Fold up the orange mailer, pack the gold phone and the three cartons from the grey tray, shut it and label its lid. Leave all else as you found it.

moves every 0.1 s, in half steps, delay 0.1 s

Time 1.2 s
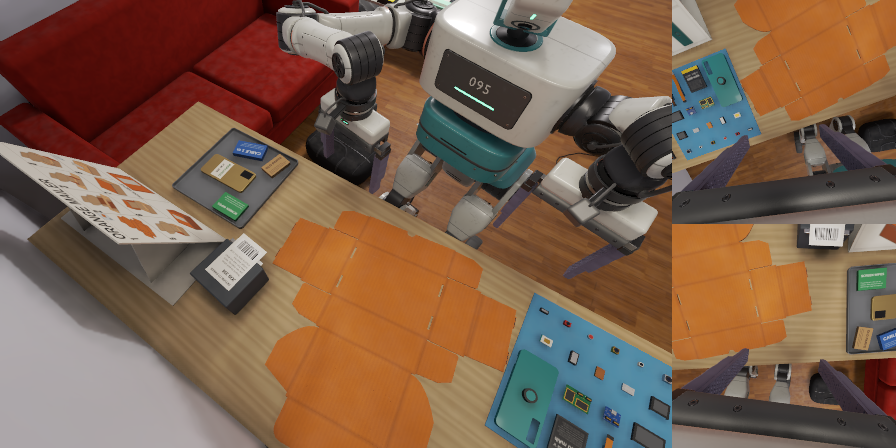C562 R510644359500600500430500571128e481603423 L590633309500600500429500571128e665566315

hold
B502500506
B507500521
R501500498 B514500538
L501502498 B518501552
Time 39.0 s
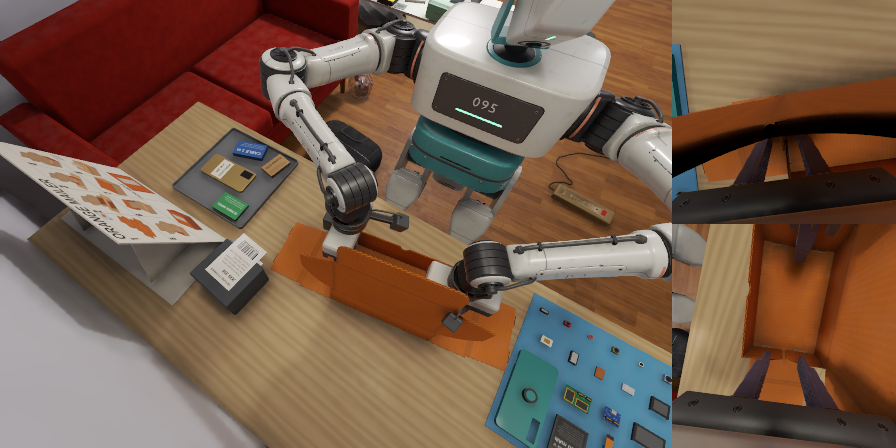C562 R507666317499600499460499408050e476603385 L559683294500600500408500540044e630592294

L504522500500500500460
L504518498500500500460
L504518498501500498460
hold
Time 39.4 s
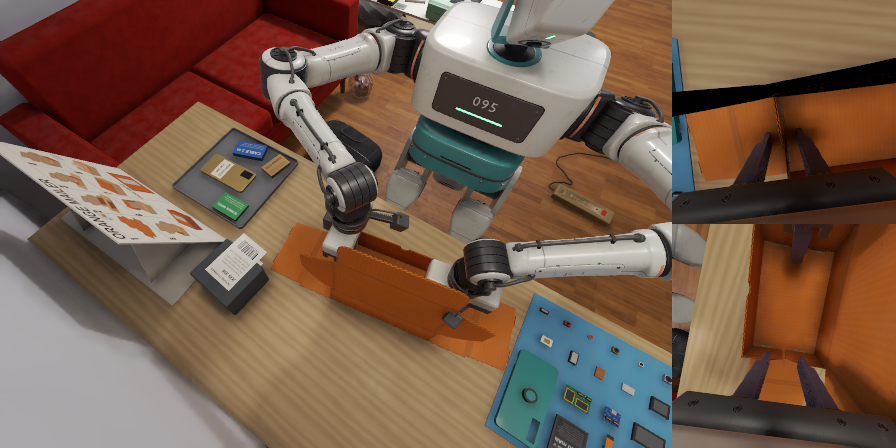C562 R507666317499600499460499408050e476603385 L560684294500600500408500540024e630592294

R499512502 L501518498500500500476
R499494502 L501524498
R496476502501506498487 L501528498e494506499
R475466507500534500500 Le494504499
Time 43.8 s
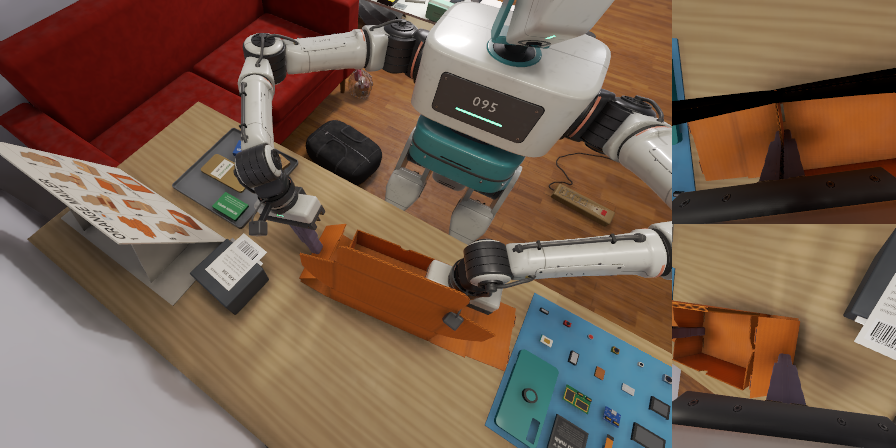C562 R492669323535592484416538537006e463611408 L560684294500600500408500540002e630592294

R533482482492500482540
R539488481495500485528
R541496480496500491500
R542498478e505498482
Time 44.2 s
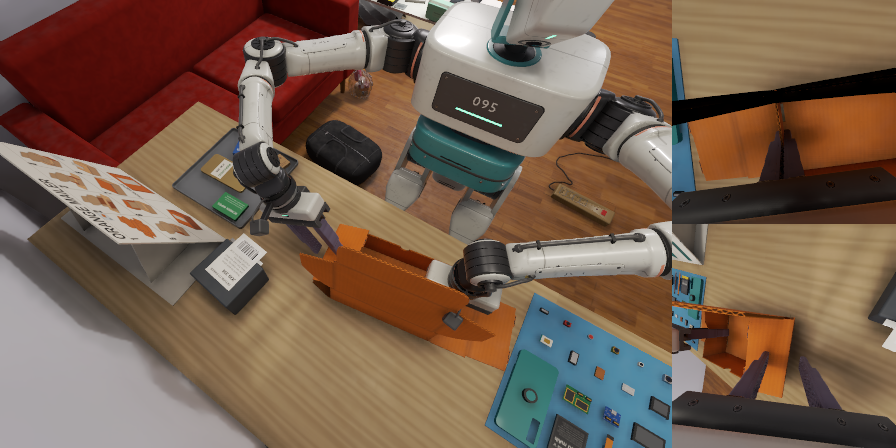C562 R501665320545587480420549535055e463613408 L560684294500600500408500540002e630592294

R541500480501500498497e508488477
R539502481501500503500e509488475
R533508482504500509489
R519520488514500529500
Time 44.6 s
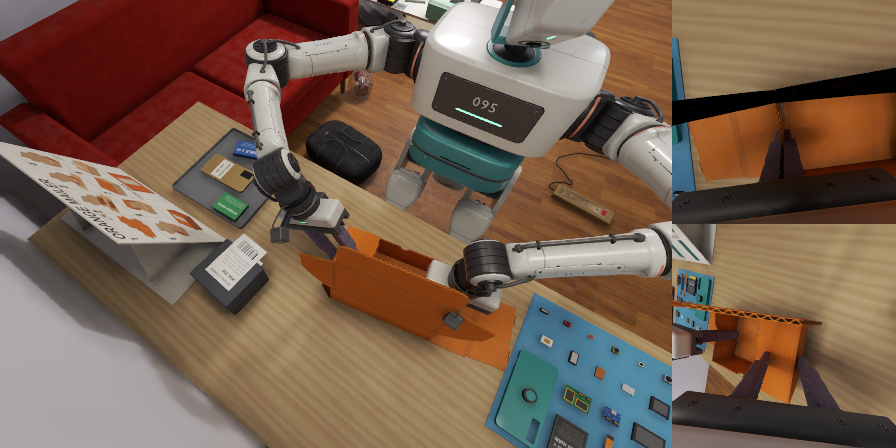C562 R509665316542588481419547536045e466610402 L560684294500600500408500540002e630592294

R505534496522500547494
R496540500521500551500
R494548499521500544494
R493550501516500532500
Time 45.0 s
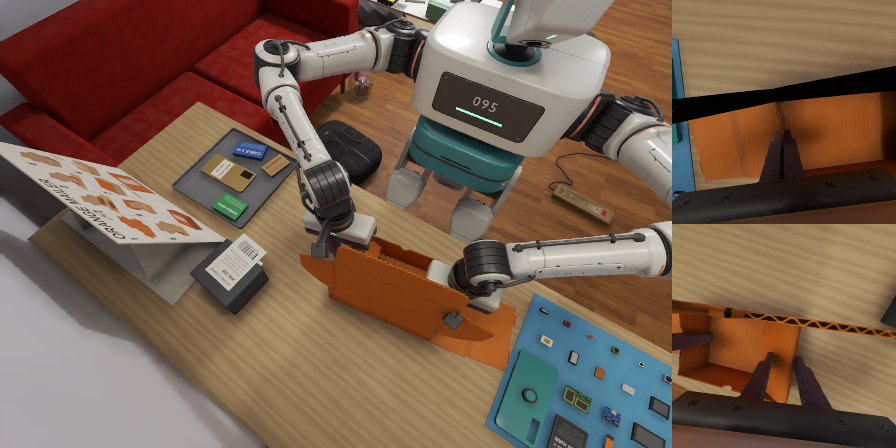C562 R509671316509599495409511540034e474603388 L560684294500600500408500540003e630592294

R493546501510500522488e522498469
R489538503e507504488
R495536501502500501490e498510499
R489534503501500498490
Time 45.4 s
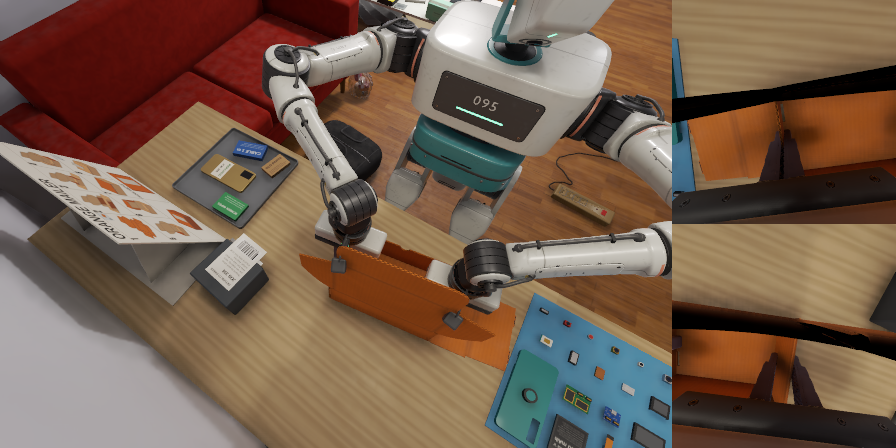C562 R507676316499600499409500541019e477602384 L560684294500600500408500540002e630592294

R491532504503500499491
R491526504503500499483
hold
hold
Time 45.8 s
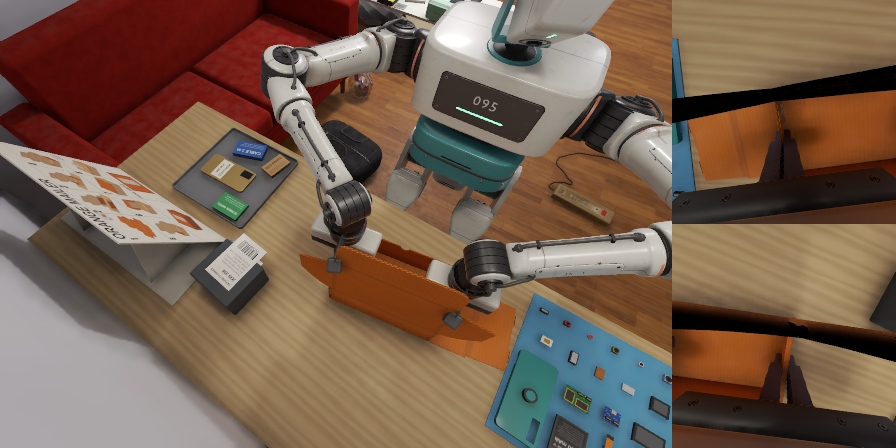C562 R506678317500600499408500540009e476603385 L560684294500600500408500540002e630592294

hold
hold
hold
hold
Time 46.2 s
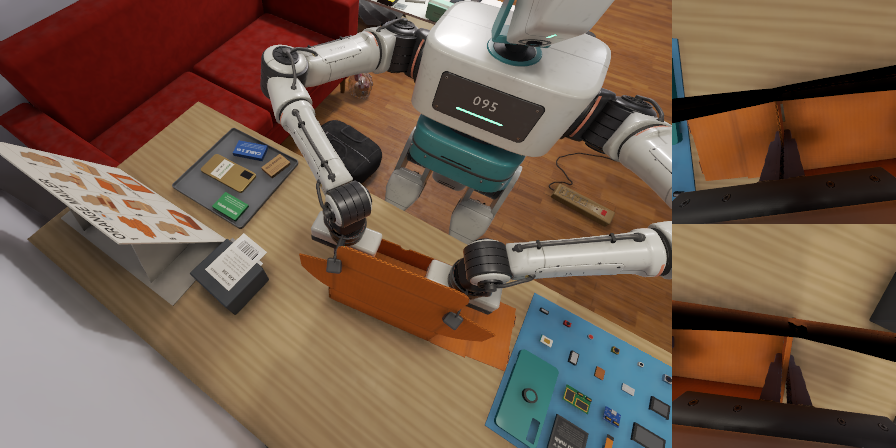C562 R506678317499600499408500540008e476603385 L560684294500600500408500540002e630592294

hold
hold
hold
hold
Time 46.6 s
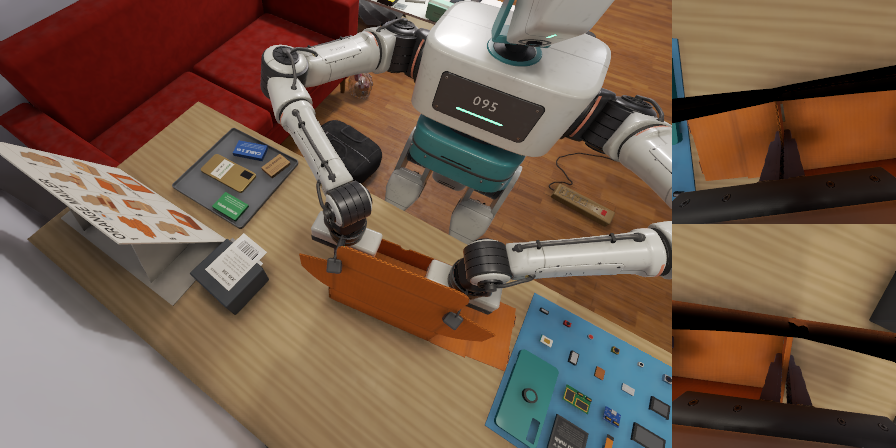C562 R506678317499600499408500540008e476603385 L560684294500600500408500540002e630592294

R491518504503500499517
R485512505502496501538
R478502506504470514500
R479486500506444526540
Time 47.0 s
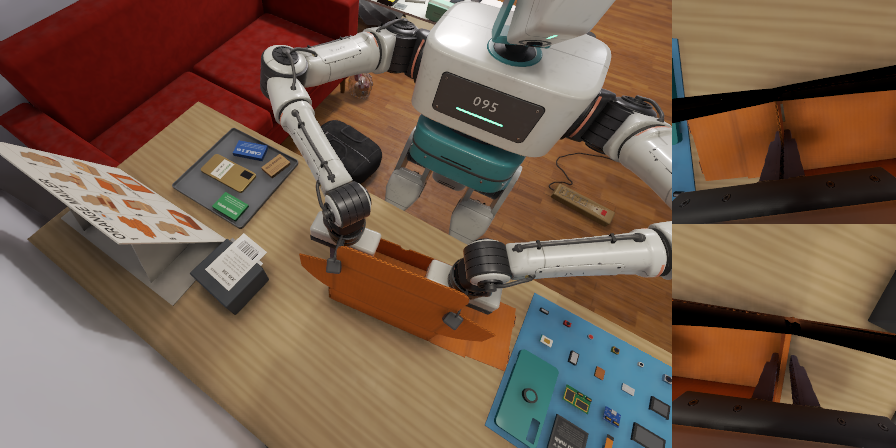C562 R504678318495600500405495531042e476602385 L560684294500600500408500540002e630592294

R484472491506434533522e525466480
R486470488504432534517e524460486
R491470483498432536500
R497472480494432535500
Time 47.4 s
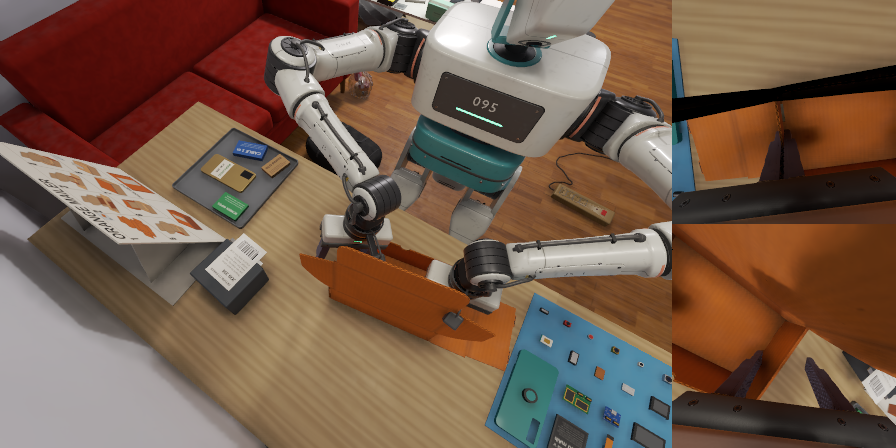C562 R502672315471595492407470481079e481595382 L560684294500600500408500540002e631592294

R502476480490432533500
R504482484487432532496
R505494487485430526500e476488537
R506504490486432520500e470496545
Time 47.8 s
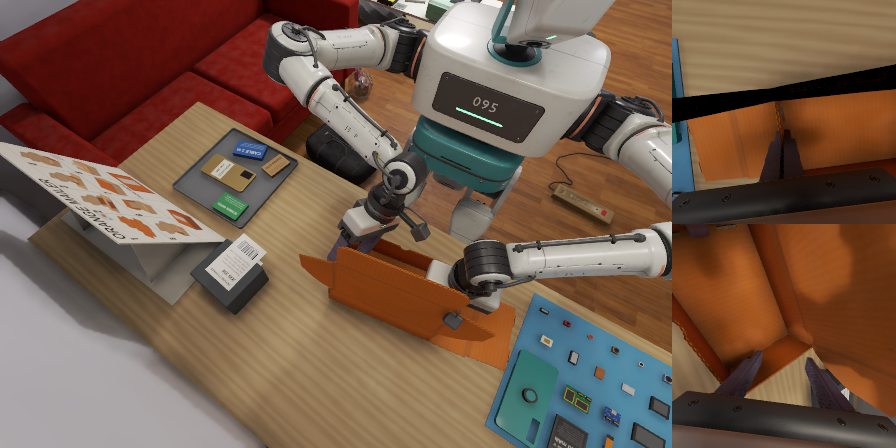C562 R505667311462585463437447443077e479591387 L559684294500600500408500540002e630592294

R500516496495456513500
R491524500503482511500
R486528501506496513500
R485526503506500513500
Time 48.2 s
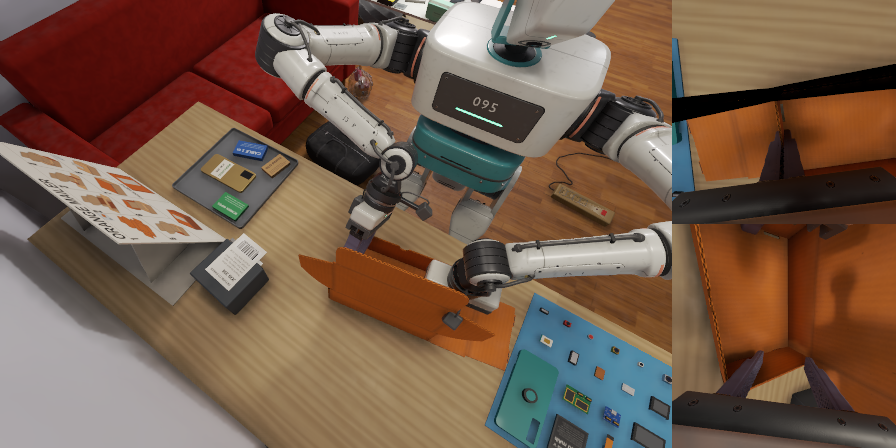C562 R507669311464580453456440433075e477591389 L559684294500600500408500540002e630592294

R485532503508502509500
R485538503509502508500
R484544504510502506500
R484548504511500504500
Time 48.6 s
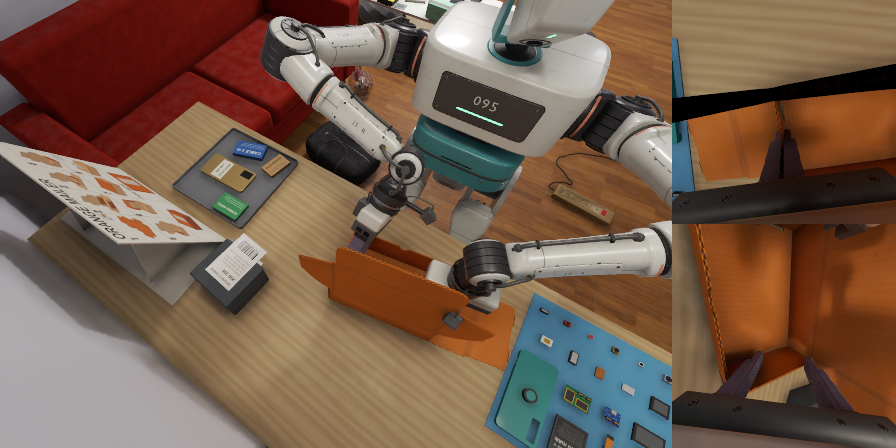C562 R507670310458578453459438433076e480591386 L559684294500600500408500540002e630592294

R486552504
R488554505
R492554502512500495500
R495554501514498492500
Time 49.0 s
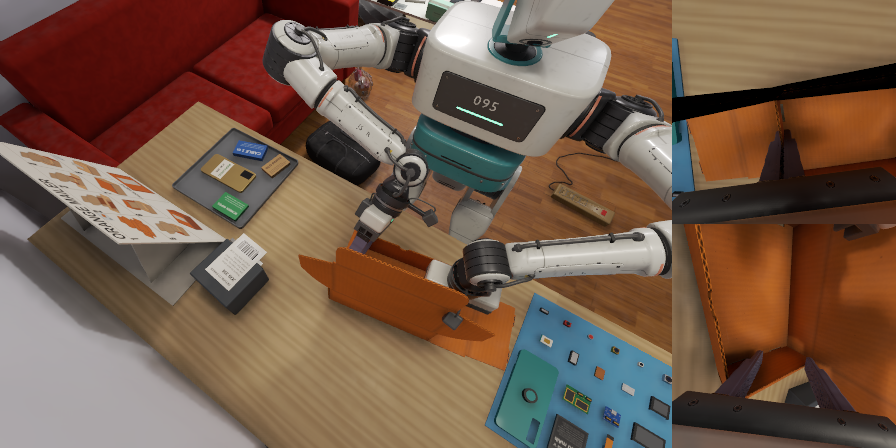C562 R507670310455575451460435436077e480592384 L559684294500600500408500540002e630592294

hold
hold
R494536503515498486500 L503528499501502498514
R494522503514498480500 L503528499501502498510
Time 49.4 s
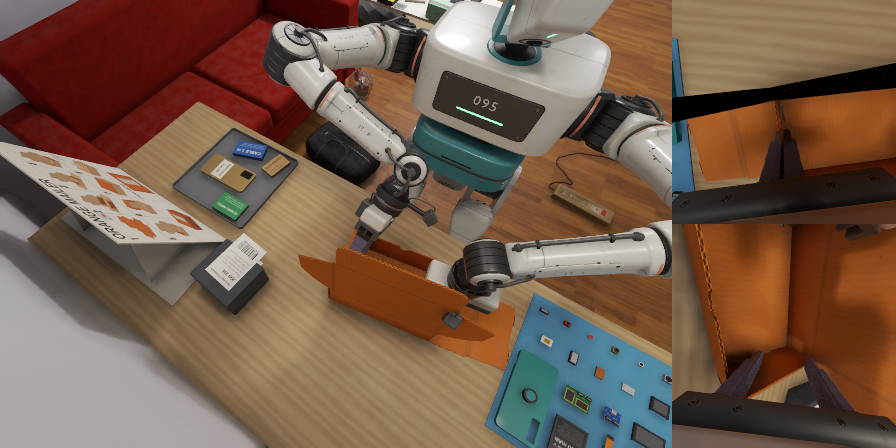C562 R507670310457575450460435436077e479592385 L559684294500600500408500540002e630592294

R493510505512500479500
R491500504509502484500
R488504505
R487510502505502499500
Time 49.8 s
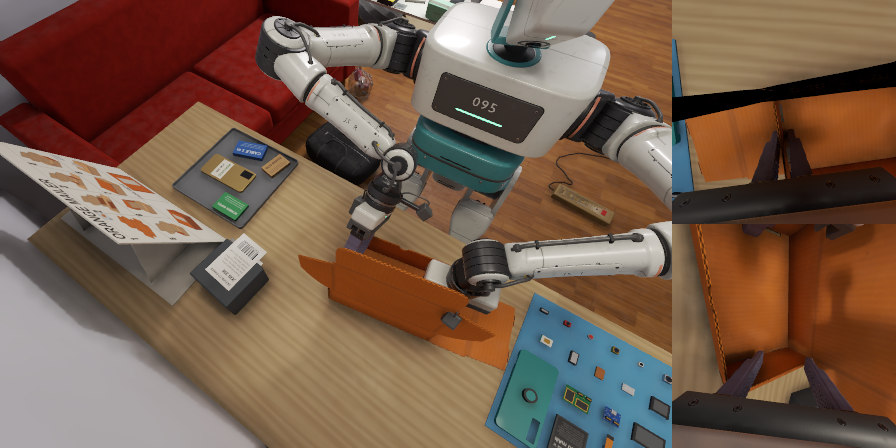C562 R506669311465580452455440433075e476592390 L559684294499600500408499540015e630592294

R486516504507502504500
R486522504508502509500
R486530504508504509500
R484536504509504508500e511506481
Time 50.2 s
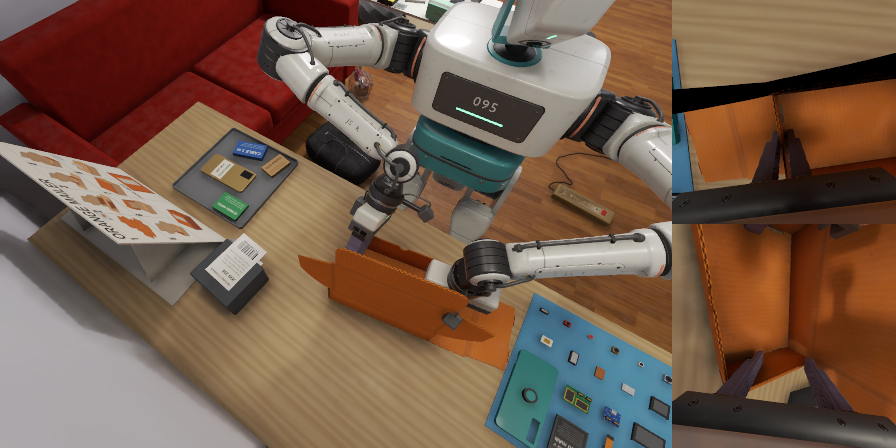C562 R506669310461579453458439433075e478592387 L559684294499600500408499540014e630592294

R483542506509502508500e509506484
R483546506
R484548504511500501500
R485550505
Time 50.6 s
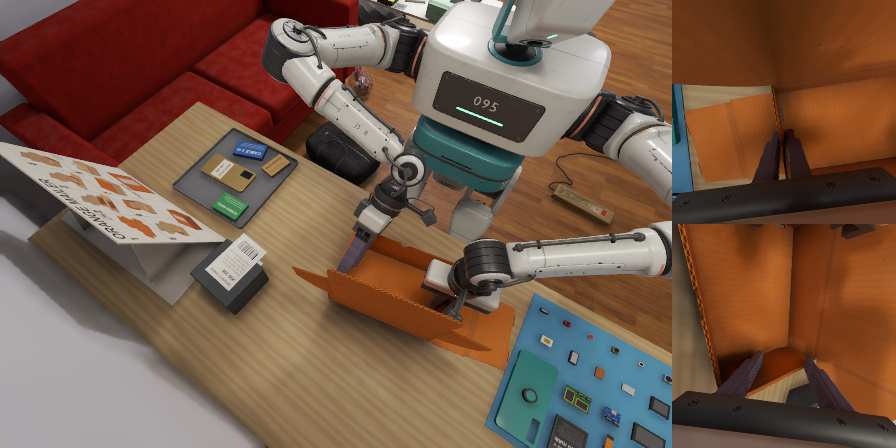C562 R506670310457577452460436434077e480592385 L559684294499600500408499540013e630592294

R491552504514500496500
R495552501
hold
R495550501514498492500
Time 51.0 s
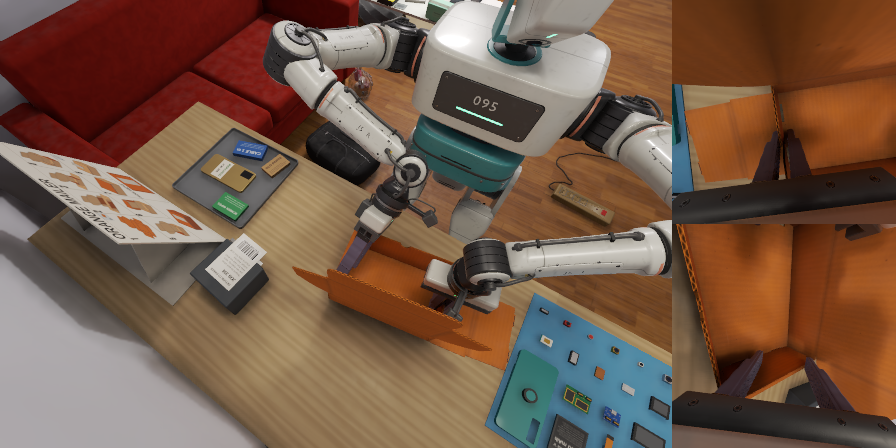C562 R506671310455575452460435435077e481592384 L559684294499600499408499540013e630592294

hold
hold
hold
hold
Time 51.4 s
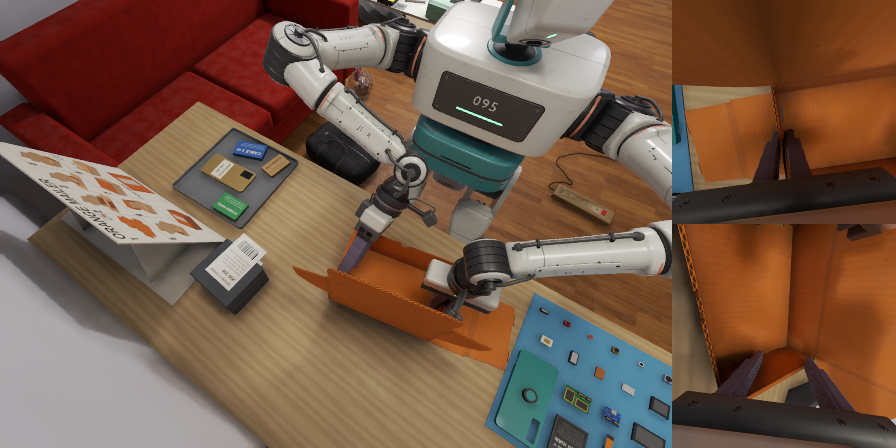C562 R506671310455575451461434436077e480592384 L559684294499600499408499540013e630592294

hold
hold
hold
hold
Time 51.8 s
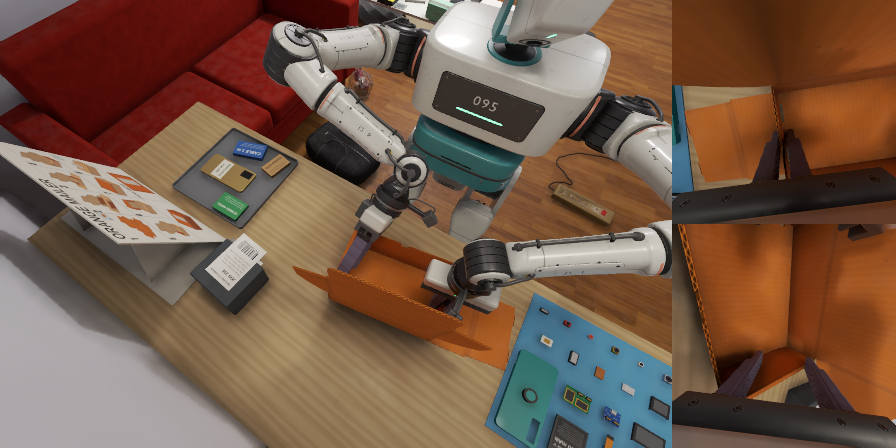C562 R507671310455575451461434436077e480592384 L559684294499600499408499540013e630592294

R494520503514502483500
R495494504511504476493
R504482500509508475500 L505528499501500498500
R519480495509512480468
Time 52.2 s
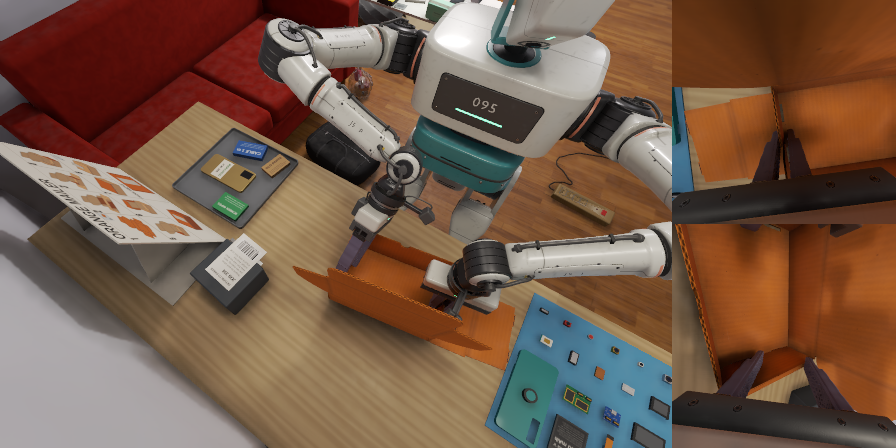C562 R507668310464582455450442435075e478592388 L559684294499600500408499540013e630592294

R526500503514526480500 L506520497
R522518515517540478460e525498468 L505512499
R515526518517552475478e522506469 L496510502
R512526516513560473500 L487510506
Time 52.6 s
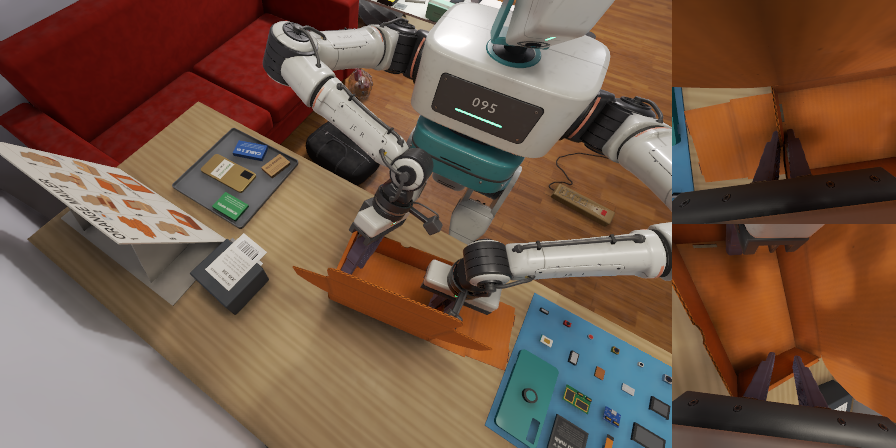C562 R511670313467591473427458447030e482592382 L559684294500600500408500540013e630592294

R504524509508568470500 L478510510
R501524503504572468500 L478510510
R500524500504574468500 L486510508
R500522500504576468500e491526500
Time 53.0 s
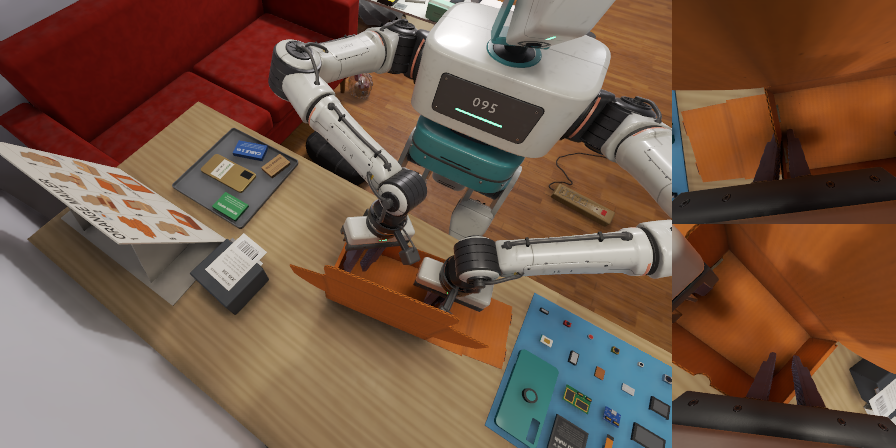C562 R512675314483598495401483500030e482598379 L555684296500600500408500540012e626592295

R503522499502576469500e488522505
R504522498502570471500e486524508 L497510501500500500516
R501532498502544480500
R499542497 L497508501
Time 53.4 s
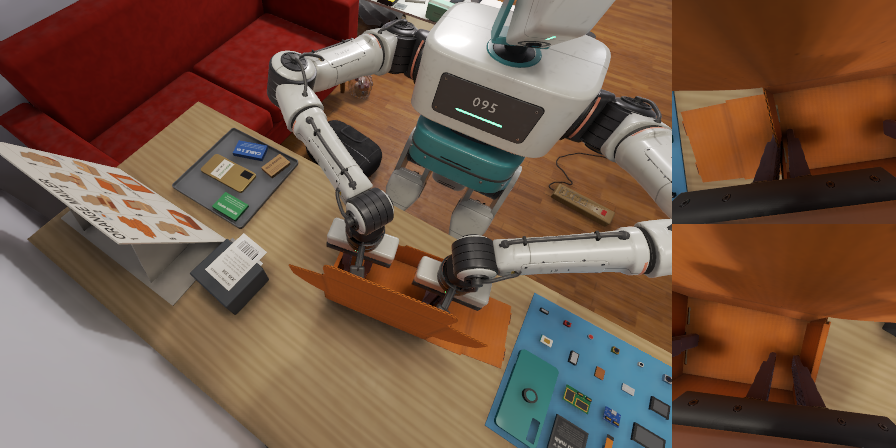C562 R513680314500600500408500540030e480604380 L555684296500600500408501540012e626592295

R498544499 L499498502
R500538500 L499480502
R500530500 L498434499e510468510
L500398496500500500492e518452517
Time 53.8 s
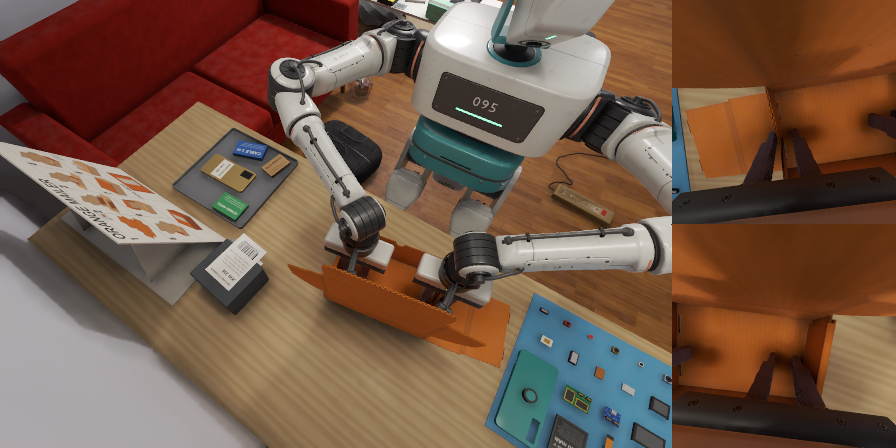C562 R513684314500600499409500541030e479606380 L555677296500600500408500540028e627589296

L523398488e538456515
L552422474501500498480e561470507
L582464461e583492499
L601506452501500498487e599514496
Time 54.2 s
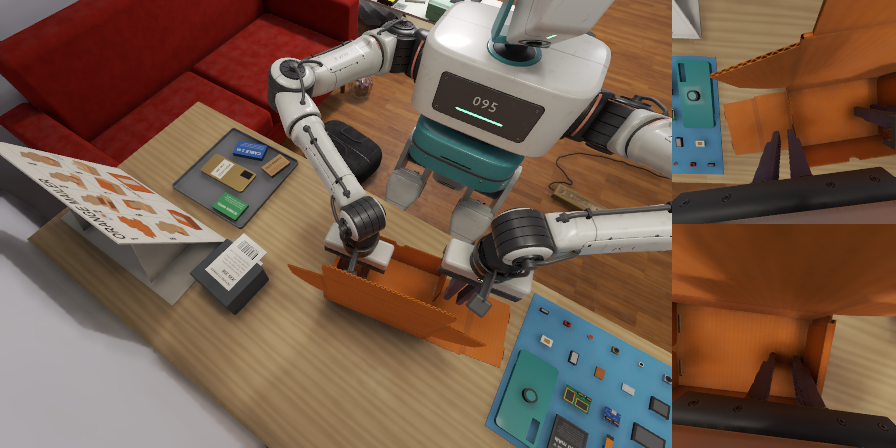C562 R513684314500600499409500541030e479606380 L566660292500600499408500540006e640582297

L607536450e599528496
L603552453e592536500
L596566456e583540504
L585570461501500498500e569542505
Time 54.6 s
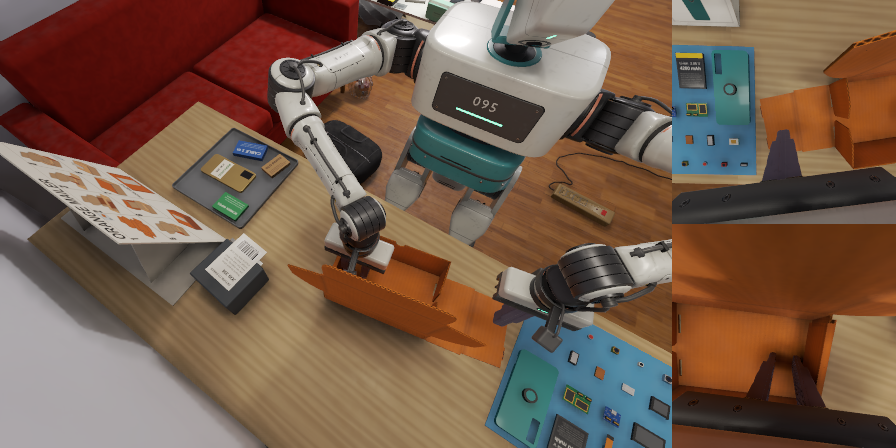C562 R513684314500600500409500541030e479606380 L589670281500600500408500540000e661590297

L551546476e539526504
hold
L498502496
hold
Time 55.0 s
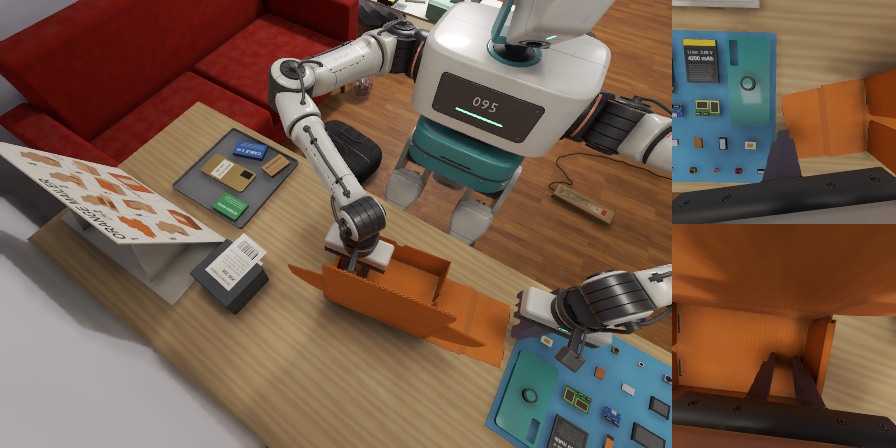C562 R513684314500600500409500541030e479606380 L596675279500600500408500540000e667593298

hold
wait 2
L496504495
hold
hold
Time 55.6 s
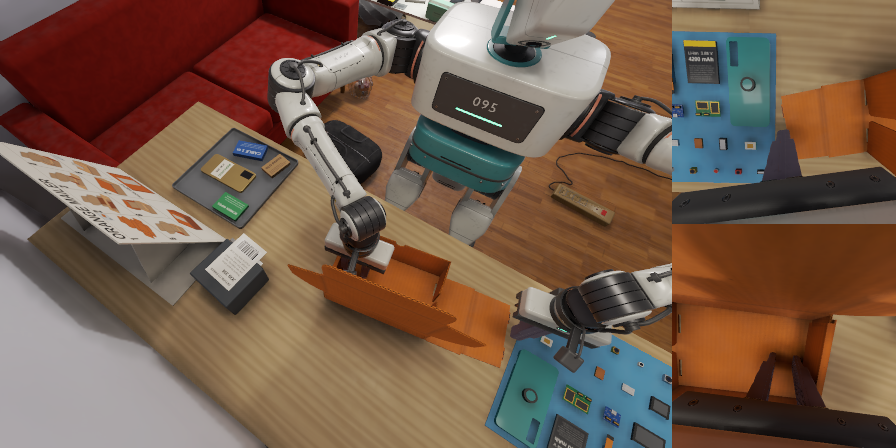C562 R513684314500600500409500541030e479606380 L595676278500600500408500540000e666593298

hold
L510526503
L517546507500498500500
L511546504e514530496
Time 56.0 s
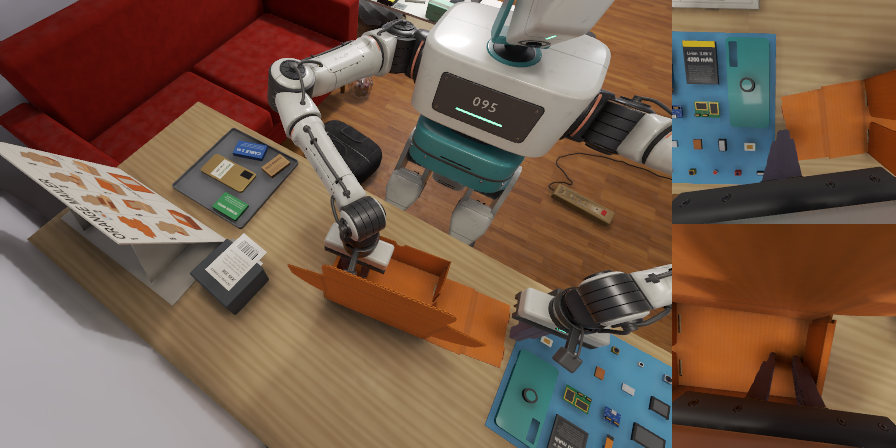C562 R513684314500600500409500541030e479606380 L597679279500600500408500540000e668595297

L503532499500498500500e506526494
L495518501
L487506502
L490500501
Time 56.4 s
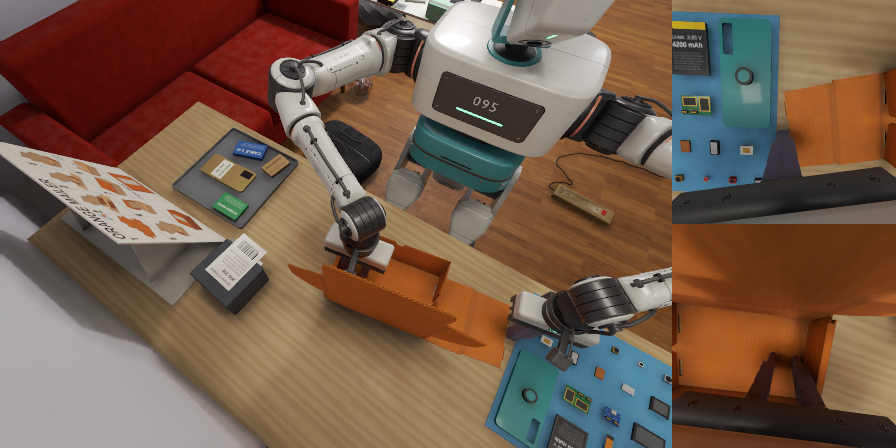C562 R513684314500600500409500541030e479606380 L597684280500600499408501539000e667599296

L490494501
L488480500
L487468499
L481462501
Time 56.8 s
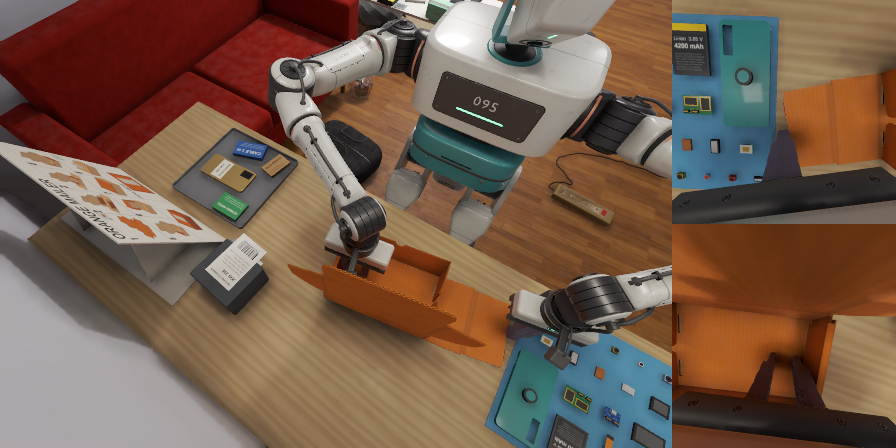C562 R513684314500600500409500541030e479606380 L597682280501600499408502539000e667597297

L476460502
L468462503
L466466504
L466474504
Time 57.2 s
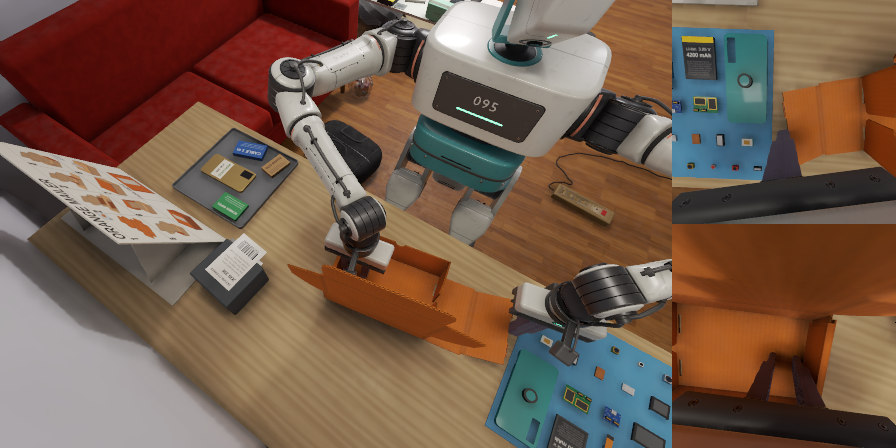C562 R513684314500600499409500541030e479606380 L594673281502600500408502539000e664594297

L463484504501500505500
L454512508505500515500
L446540513509498524500e503520495
L446552518510498527500
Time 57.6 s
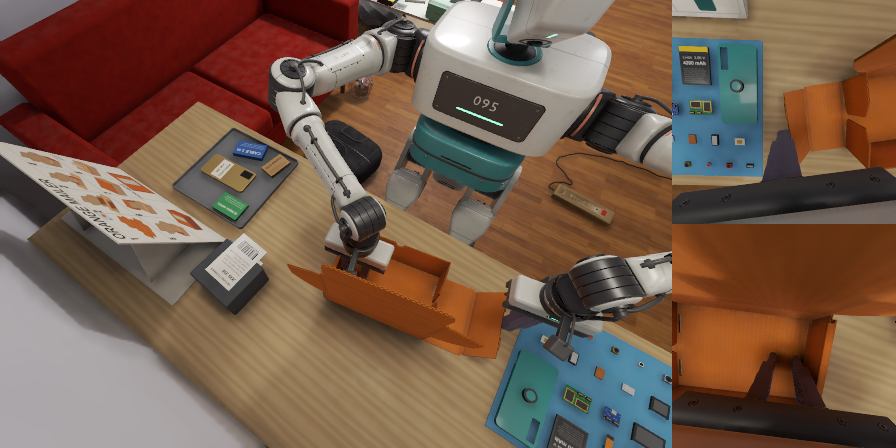C562 R513684313500600499409500541030e479606380 L586672283495600502408495539000e662595295

L450542520510500527500
L463510513509500524500
L465486512509500521500
L459470516509500521500
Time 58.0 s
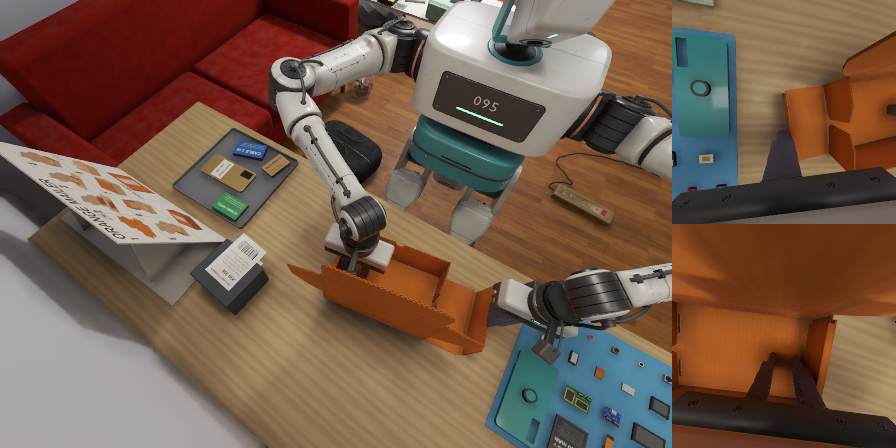C562 R513684313499600500409500541030e479606380 L579676286479598509410478537000e665599295

L464464514509502521515
L473472510510500519500
L474478508508500518538
L469480510508500518500
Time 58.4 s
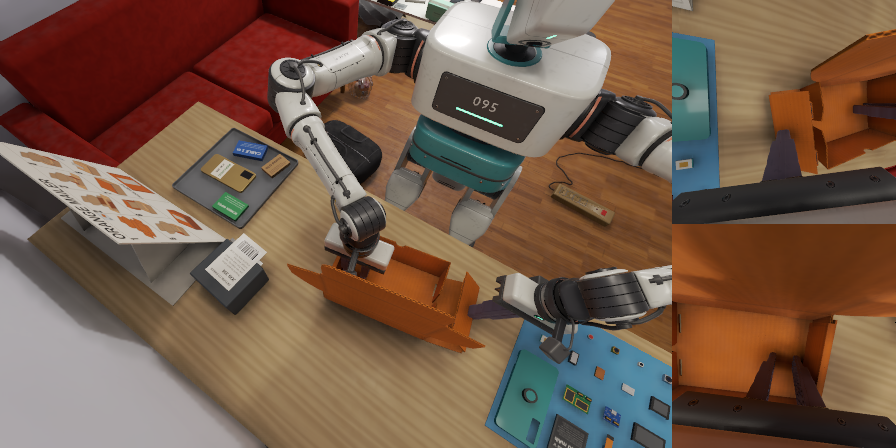C562 R513684313500600499409500541030e479606380 L571669289464592515415461536012e668601296

L464484511509500517540
L457490515506500513521e489498496
L454496515504500509500e481494494
L456498516e473494491
